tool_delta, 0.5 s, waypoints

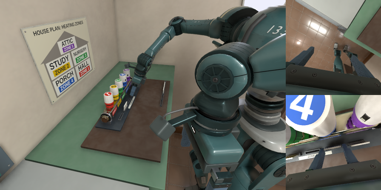R -57 468 765, -32 95 6, 21 1 98, 52. L 106 285 175, 0 100 0, -7 0 100, 110. Base. Camera 520, 0 54 84, 100 0 0

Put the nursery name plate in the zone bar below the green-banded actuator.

R454533445500499500500 B500500500
